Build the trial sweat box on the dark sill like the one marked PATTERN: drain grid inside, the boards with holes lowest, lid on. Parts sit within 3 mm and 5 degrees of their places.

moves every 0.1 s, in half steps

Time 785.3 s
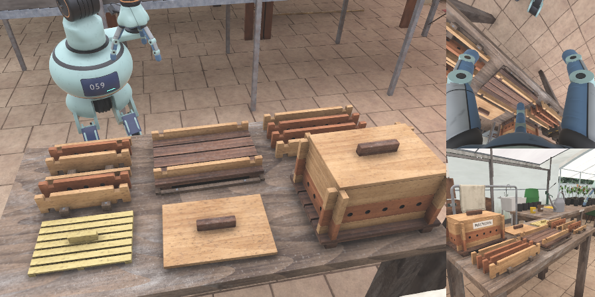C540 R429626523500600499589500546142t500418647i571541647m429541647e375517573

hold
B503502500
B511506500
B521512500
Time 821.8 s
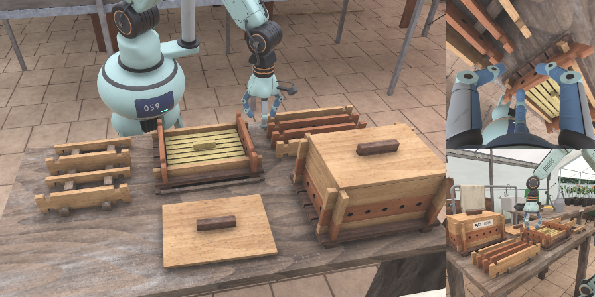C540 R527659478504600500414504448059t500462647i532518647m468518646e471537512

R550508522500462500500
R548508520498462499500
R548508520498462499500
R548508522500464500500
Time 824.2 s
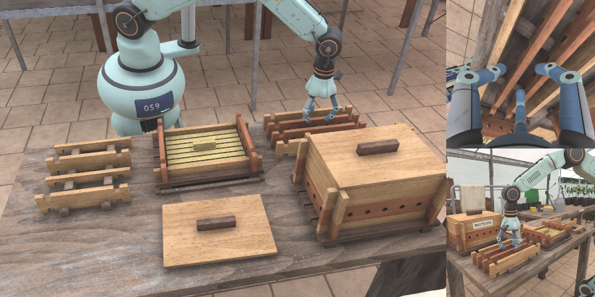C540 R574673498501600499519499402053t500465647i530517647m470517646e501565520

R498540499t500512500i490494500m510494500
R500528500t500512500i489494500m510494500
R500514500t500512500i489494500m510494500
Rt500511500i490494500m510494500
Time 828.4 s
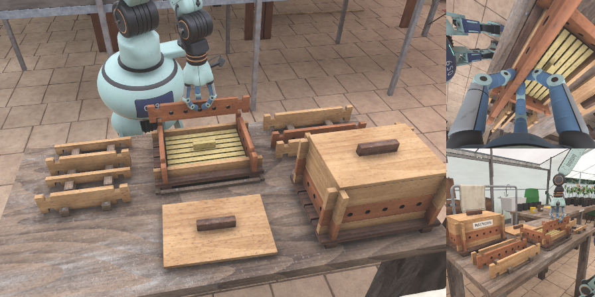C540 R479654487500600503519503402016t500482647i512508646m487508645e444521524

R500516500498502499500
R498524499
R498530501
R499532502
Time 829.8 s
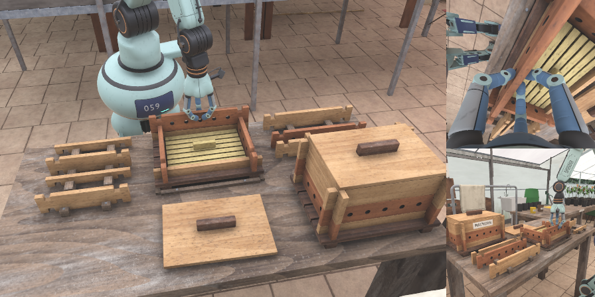C540 R479663487500600502518502402015t500482647i512508646m487508645e449525518

R500452500
R500448500
R500466500
hold
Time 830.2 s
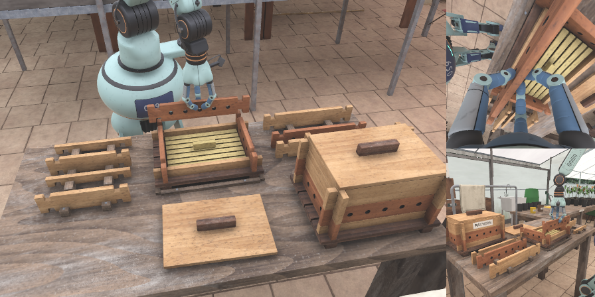C540 R479653487500600502518502402015t500482647i512508646m487508645e444521524

hold
hold
hold
hold
hold
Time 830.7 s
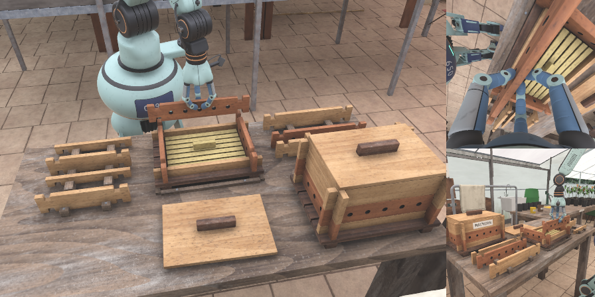C540 R479653487500600502518502402015t500482647i512508646m487508645e444521524

R502506501
R501516502
R499526502
R498530499
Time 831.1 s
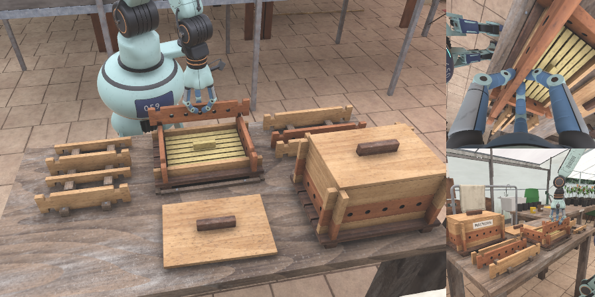C540 R479658487500600502518502402015t500482647i512508646m487508645e446522522

R498530499
R500528500
R500522500
R499516502
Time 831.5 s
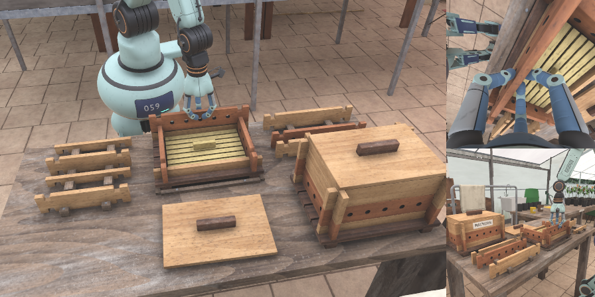C540 R479664487500600502518502402016t500482647i512508646m487508645e449525517

R500508500
R500502500
hold
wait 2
R500482500
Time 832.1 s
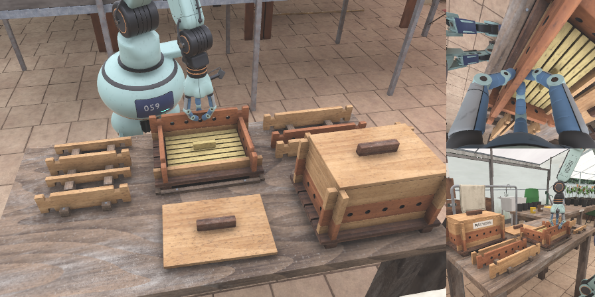C540 R479664487500600502518502402015t500482647i512508646m487508645e450525517

R500462500
R500450500
R500450500
R502468501
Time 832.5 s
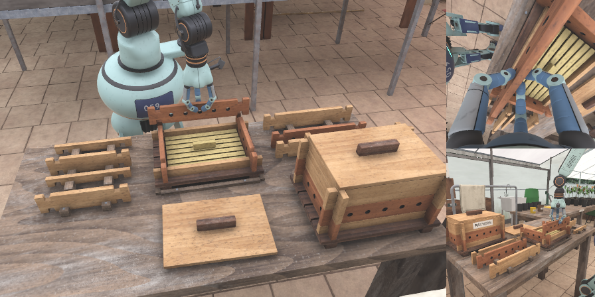C540 R479656487501600502518502402016t500482647i512508646m487508645e444521524

hold
hold
hold
hold
hold
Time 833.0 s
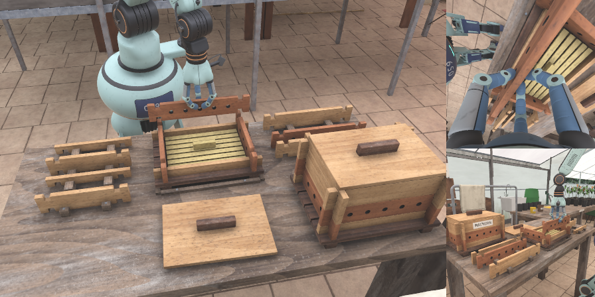C540 R479653487500600502518502402016t500482647i512508646m487508645e444521524

hold
R498508499
R498518499501498498500
R498526499
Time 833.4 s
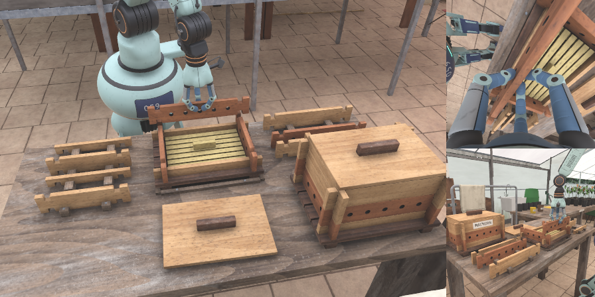C540 R479656487501600502519502402016t500482647i512508646m487508645e445521523

R498532499500500500500
R500532500
R500528500
R500522500
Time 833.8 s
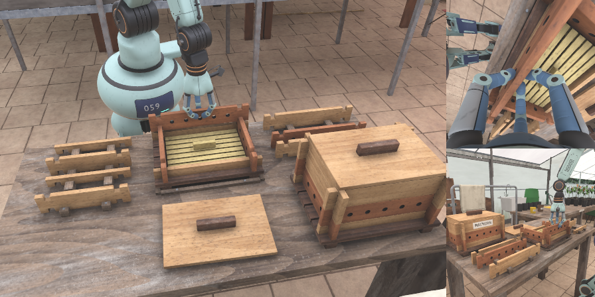C540 R479663487501600502519502402016t500482647i512508646m487508645e449524518

R500516500
hold
hold
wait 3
Rt500504498i500497499m500498499
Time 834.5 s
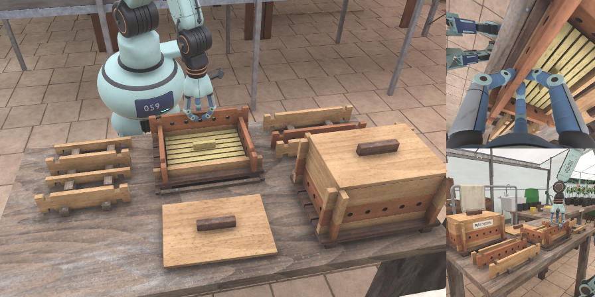C540 R479664487501600502519502402015t500482647i512508646m487508645e450525517

R500494500t500501500i499500500m501500500
R500474500t500498500i502501500m498501500
R506452502t500496500i504502500m496502500
R525440501t500490499i511506500m489505500
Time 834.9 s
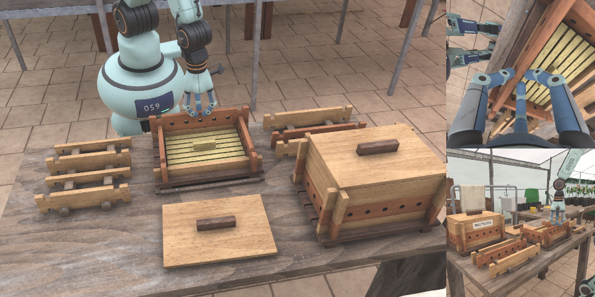C540 R479660487501600502519502402018t500480647i513509646m486509645e447523521

R550442499t500482499i519510500m482510501
R578468497i517509501
R596496498500500500500t500491500
R604512498
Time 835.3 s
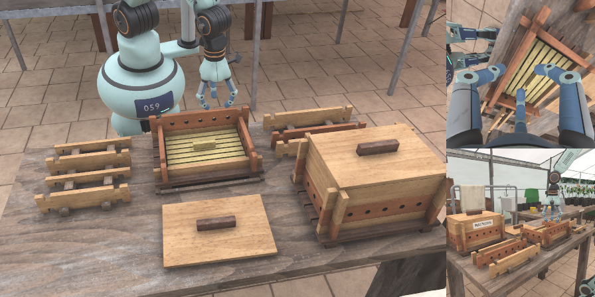C540 R495651487501600502518502402057t500462646i531518646m469518646e450523522

R602514497498500499500
R604516498m499500500
R604516498
R602516497
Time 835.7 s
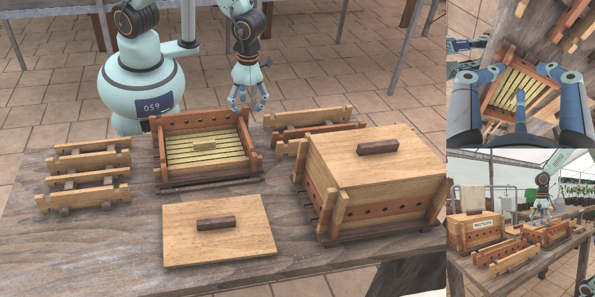C540 R518654486500600501518501402060t500462647i533519646m468519646e464531518

R602514497
R604514498499500498500
R604516498
R604516498
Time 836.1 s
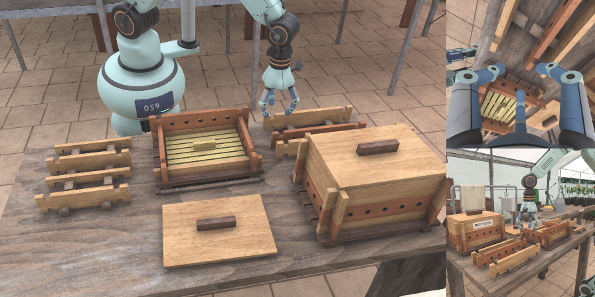C540 R541657486500600500518500402060t500462647i533519646m468519646e479541515

R604516498
R604516498498500499500
R602516497
R594522497499500498500
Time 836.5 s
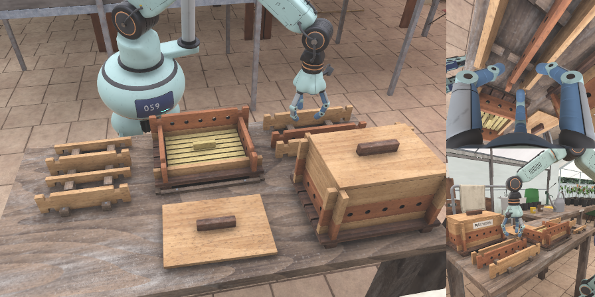C540 R564661485500600500518500402060t500462647i533519646m468519646e493557515

R579530499
R552538500
R525542499
R509526498
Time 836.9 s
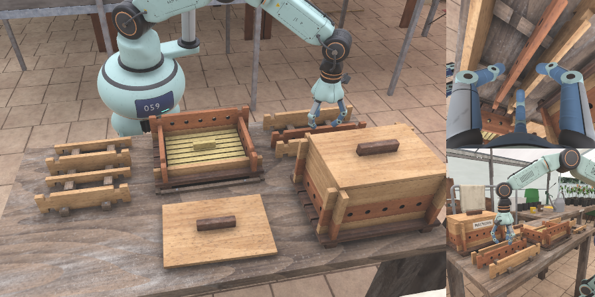C540 R576669485500600500518499402060t500462647i533519646m468519646e502571514

hold
R500500500
hold
hold
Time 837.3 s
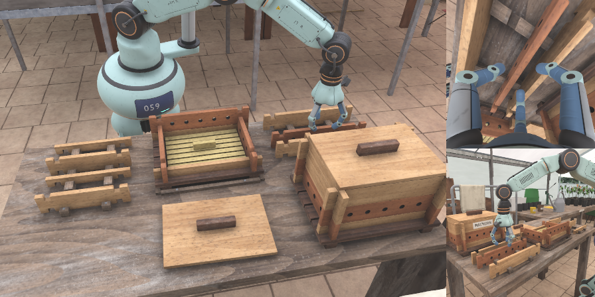C540 R576670485501600499518499402060t500462647i533519646m468519646e502571514

R498522499498500499500t500512500i490494500m510495500
R498542499
R498542499t500512500i490494500m510494500
R500526500t500512500i489494500m510494500
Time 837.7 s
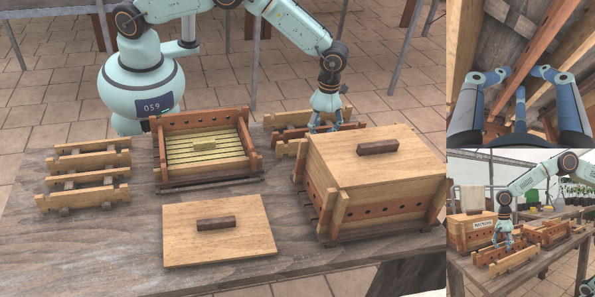C540 R576677485501600499518498402036t500475647i523513647m477513646e503574514

R500512500t500512500i490494500m510494500
R500504500t500503500i495497500m505497500
Rt500504498i495497498m505497498
Rt500506496i493496495m506496496
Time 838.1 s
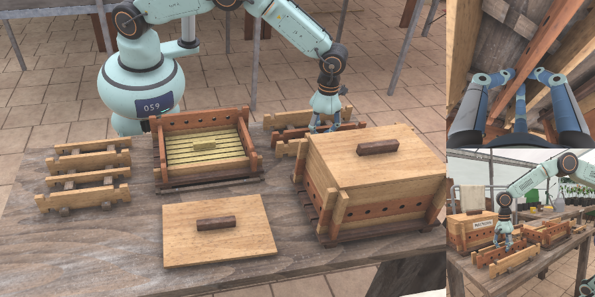C540 R576678485501600499518498402020t500482646i515509646m485509646e503575514

Ri493496496m506496496
Rt500507498m505496498
Ri498496499
R500496500t500507498m502496499
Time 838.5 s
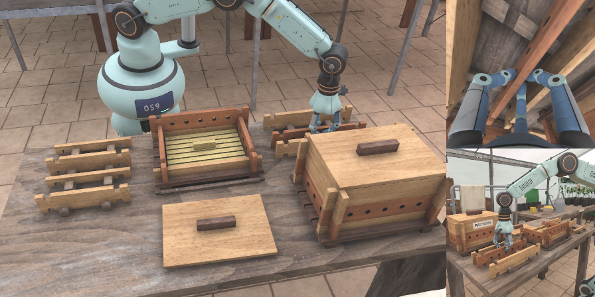C540 R576678485501600499518498402015t500483646i512509644m488509645e503575514

R500482500
R500466500
R498446499
R492428498i499495499m501495498
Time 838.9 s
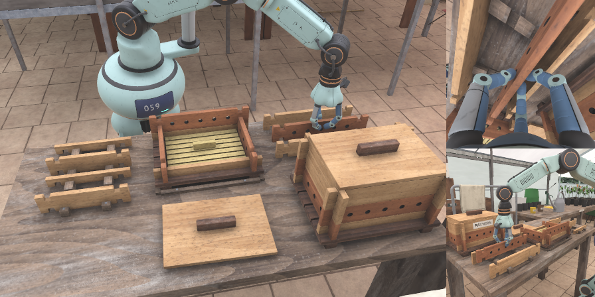C540 R576669485501600498518498402015t500483647i512509645m488509645e502571514

R478418490
R462416481
R438432470
R421454462501498502500
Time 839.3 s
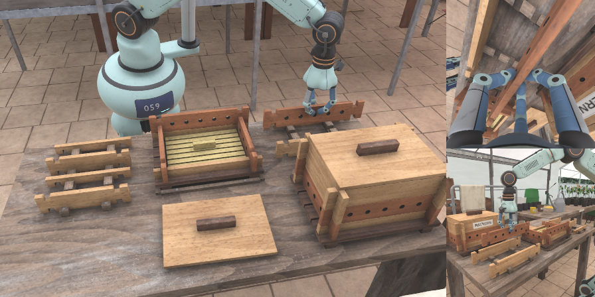C540 R568654481502600498518498402015t500482647i512508645m488508644e493557514

R410476456t500507496i500495499m500495499
R407490455502500501500
R407496455
R407496455501500502500
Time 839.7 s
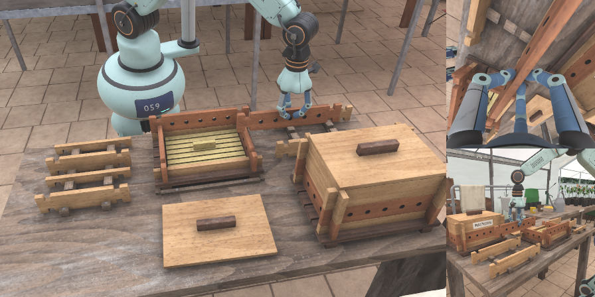C540 R545651470501600500519499402015t500482646i512508645m487508644e481546510

R408496456501500502500
R407496455502500501500t500508497i501495500
R407496455
R407496455501502502500
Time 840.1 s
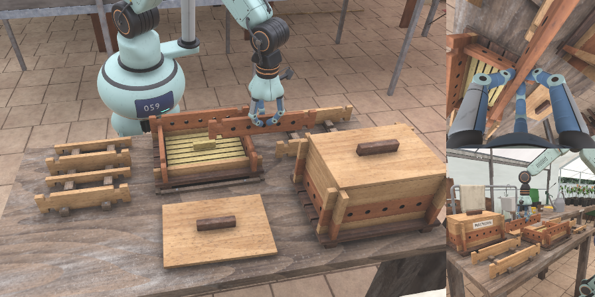C540 R524650460501600501519501402015t500482647i512507645m488508644e470540507

R407496455
R408498456502500501500i501496499m499495500
R407498455
R407496455
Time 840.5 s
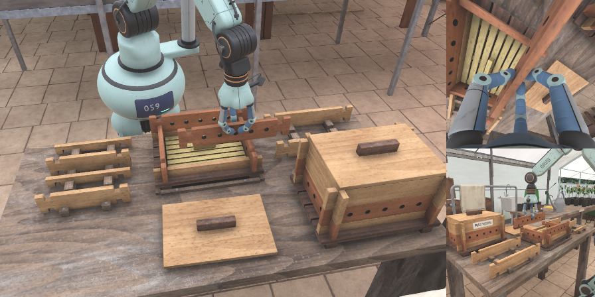C540 R503650450501600502519502402016t500482647i512507645m487508645e460536504

R412496459501500502500
R423500462
R443512472
R467524485
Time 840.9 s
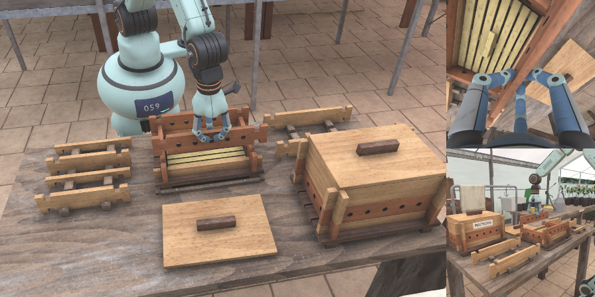C540 R488652443500600503519503402016t500482647i512507645m487508645e453535501

R483518493
hold
hold
hold
R501500498
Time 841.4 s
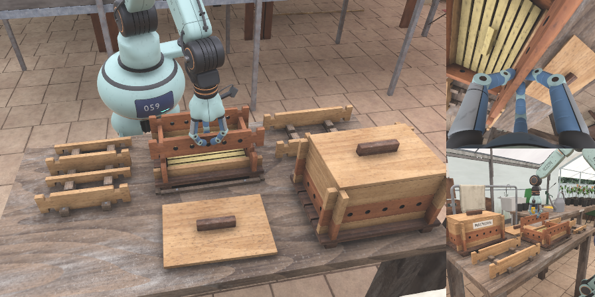C540 R487653443500600503519503402016t500482647i512507645m487508645e453536500

hold
hold
hold
R501508502
R501516502501500498500
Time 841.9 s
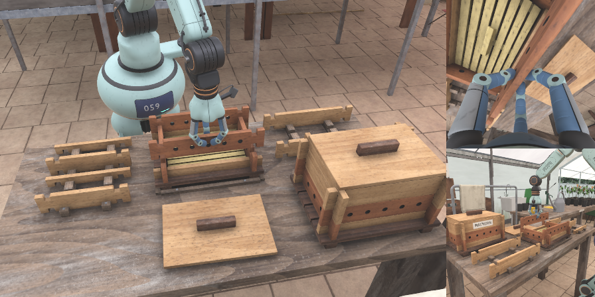C540 R487654443500600503519503402016t500482647i512507645m487508645e453536499

R500526500
R500532500
R499530502
R499528502
